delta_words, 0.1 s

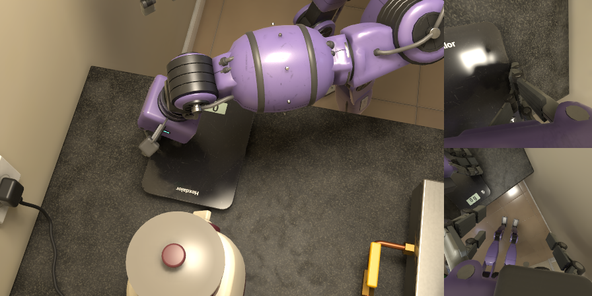R -145 731 625, 0 100 0, -54 0 84, 128. L -139 912 408, -36 93 7, -90 -36 24, 0. Camera 934, -1 92 39, 100 1 0

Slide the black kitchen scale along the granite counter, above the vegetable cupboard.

R up 1 near 1 L right 30 down 1 near 12 ccw 1 tipright 4 open 1
